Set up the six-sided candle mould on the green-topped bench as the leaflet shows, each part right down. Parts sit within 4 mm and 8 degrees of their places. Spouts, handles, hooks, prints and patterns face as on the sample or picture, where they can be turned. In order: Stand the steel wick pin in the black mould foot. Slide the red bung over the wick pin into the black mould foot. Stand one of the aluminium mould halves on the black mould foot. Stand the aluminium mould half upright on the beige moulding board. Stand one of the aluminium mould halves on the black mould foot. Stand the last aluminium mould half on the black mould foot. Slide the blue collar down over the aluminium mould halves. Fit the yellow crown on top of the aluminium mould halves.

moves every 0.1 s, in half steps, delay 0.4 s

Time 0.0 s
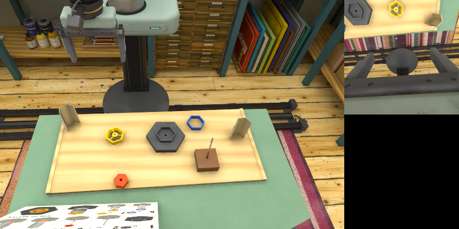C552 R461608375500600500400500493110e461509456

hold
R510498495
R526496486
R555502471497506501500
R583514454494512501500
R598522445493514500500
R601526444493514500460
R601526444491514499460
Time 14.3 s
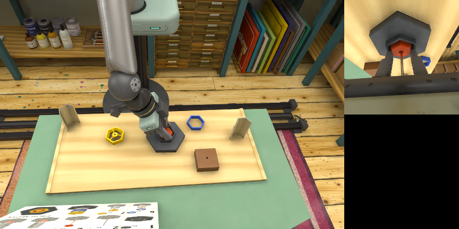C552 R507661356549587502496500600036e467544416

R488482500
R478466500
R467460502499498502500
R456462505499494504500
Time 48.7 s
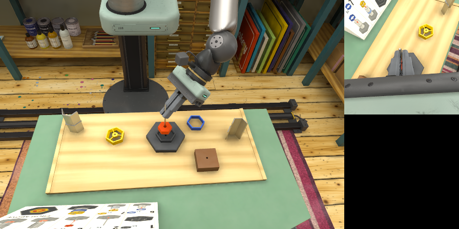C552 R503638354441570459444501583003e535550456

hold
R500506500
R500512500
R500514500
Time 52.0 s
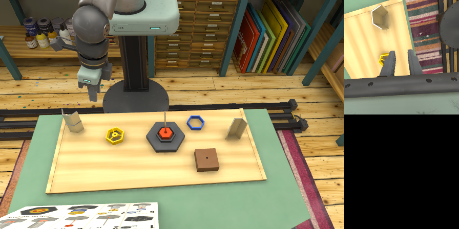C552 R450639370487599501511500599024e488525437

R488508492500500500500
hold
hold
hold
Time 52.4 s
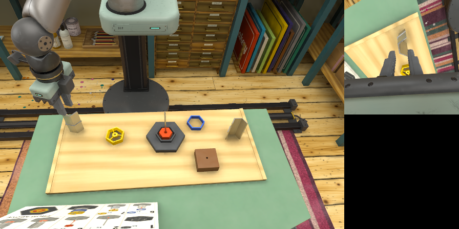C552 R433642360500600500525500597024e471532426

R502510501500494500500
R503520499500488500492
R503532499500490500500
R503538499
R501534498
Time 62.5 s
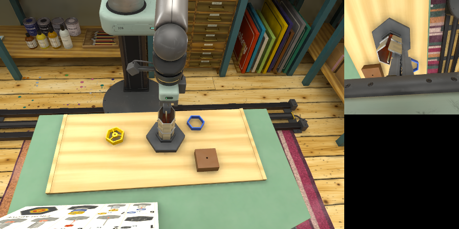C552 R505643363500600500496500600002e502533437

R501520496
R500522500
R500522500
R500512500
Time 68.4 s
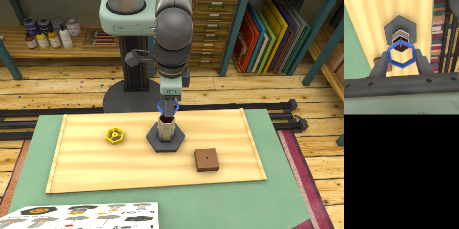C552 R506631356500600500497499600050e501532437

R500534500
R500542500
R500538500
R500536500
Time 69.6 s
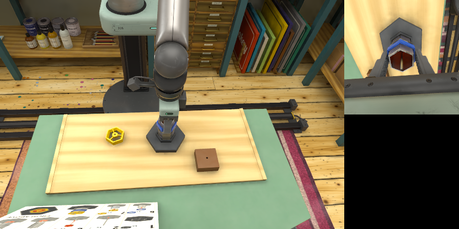C552 R505651356499600500497500600050e503540431

hold
hold
R500508500
R500502500500498500515
hold
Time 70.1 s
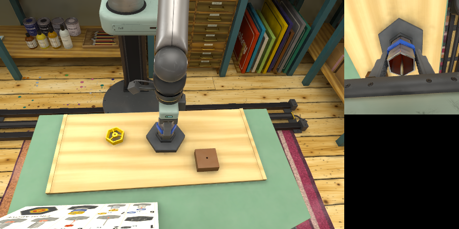C552 R505652356500600500497500600050e503542430

R500500500500500500500
hold
R502494501
R502480501
R500462500
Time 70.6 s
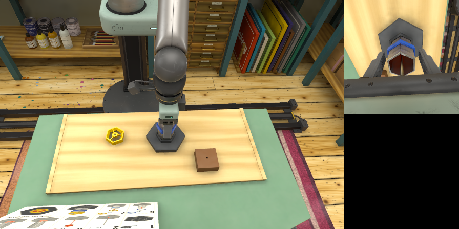C552 R505653356500600500496500600065e503542430

R498446499
R493442500
R468460501500496500500
R438484500500490500508
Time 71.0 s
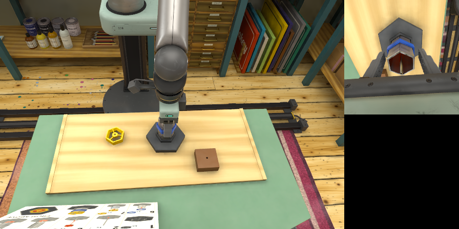C552 R506652356500600500496500600065e503540430

R410504499500480500500
R394514498500472500500
R388526499500468500500e447500475
R393538499500468500500
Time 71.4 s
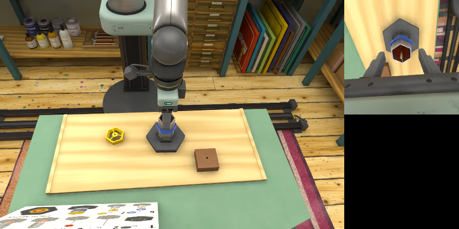C552 R503640356500600500495500600065e500535434

R413562501500470500500
R433578499500474500500
R464570500500482500500
R488550500500490500500
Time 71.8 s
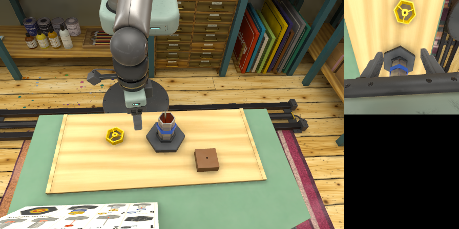C552 R481643356500600500476500597073e489533430

R500526500
hold
hold
hold
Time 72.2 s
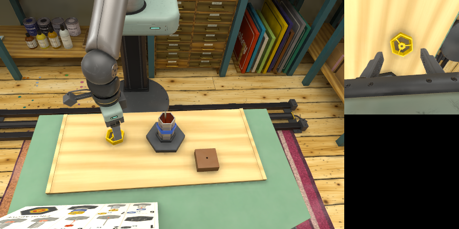C552 R466656355500600500459500591073e481539422

R500512500500500500492
R500526500
R500534500
R500530500
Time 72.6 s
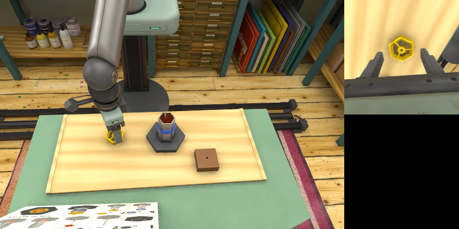C552 R466660356500600500456500590073e480541421

R500518500
hold
hold
R500500500500500500475
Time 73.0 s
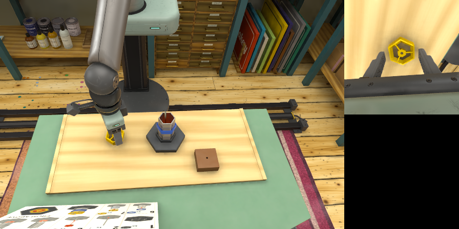C552 R466665356500600500456500590065e480543419

hold
hold
hold
hold
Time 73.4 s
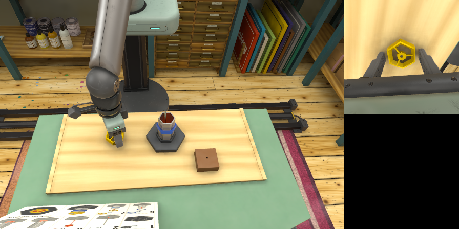C552 R466667356500600500456500590065e480545418

hold
R502482501
R507460500500496500500
R529434500500480500500
R552416501500464500500
R568406502500452500500
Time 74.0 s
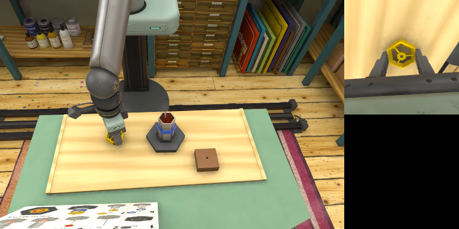C552 R466667356500600500456500590051e480545418

R571406501500444500500
R572412499502442501500
R565422499502446501500
R548452500500466500500
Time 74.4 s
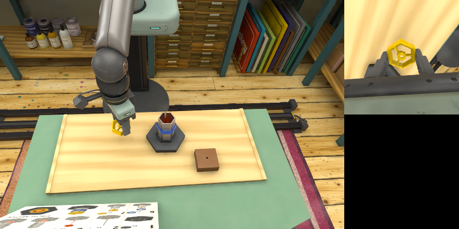C552 R474651356500600500440500580051e482537424

R526482500500486500500
R514498500
hold
hold
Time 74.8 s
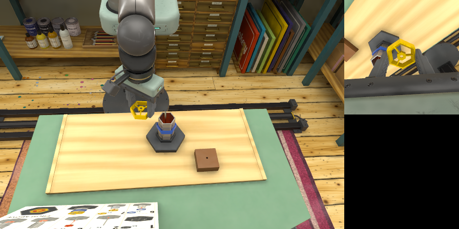C552 R489633356500600500413500549051e484528432

R498500499
R500500500
R512500500
R526500500
R542502501
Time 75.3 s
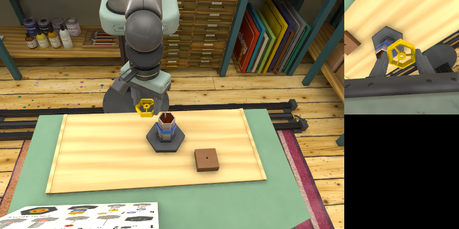C552 R491632356500600500411500547051e485528433

R552502501
R549502501
R533504500
R516510501
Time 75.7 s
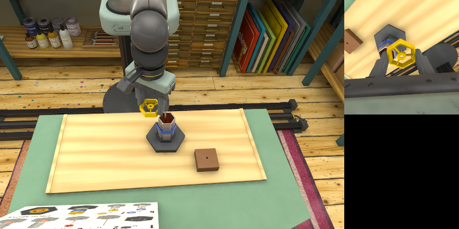C552 R495632356500600500412500547051e487528434

R504518501
R501522498
R501524498
R504526501
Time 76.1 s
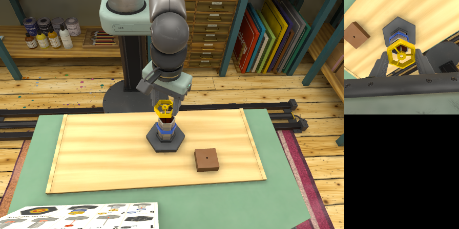C552 R504633356499600500412499547051e491530434

R507526500
R504526501
R500526500
R500524500
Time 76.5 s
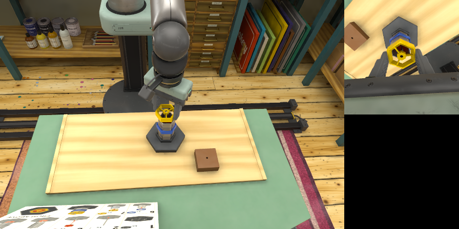C552 R505638356500600500412499547051e492532432

R500522500
R500522500500500500500
hold
hold
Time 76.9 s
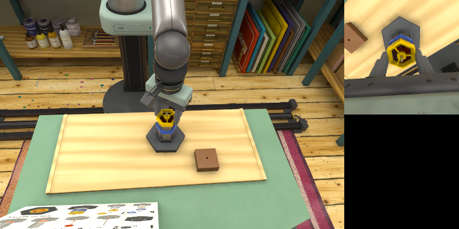C552 R505643356500600500412500547051e493534430

R500512500
R500502500500500500515
hold
R500498500
hold
R500496500
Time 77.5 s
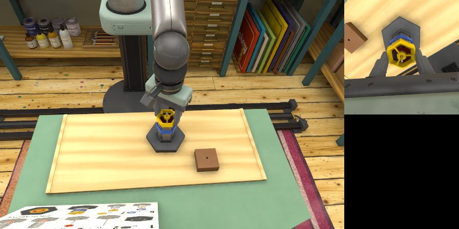C552 R505643356500600500412500547051e493534430

R500484500
R500468500
R501448503
R501434510
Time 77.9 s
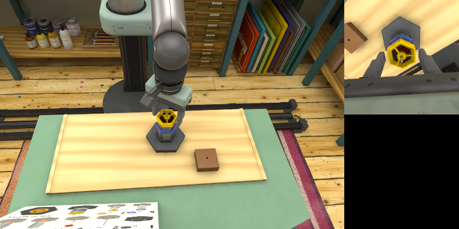C552 R505644356500600500412500547066e493534430

R499434531
R496446550
R496464550
R496480536
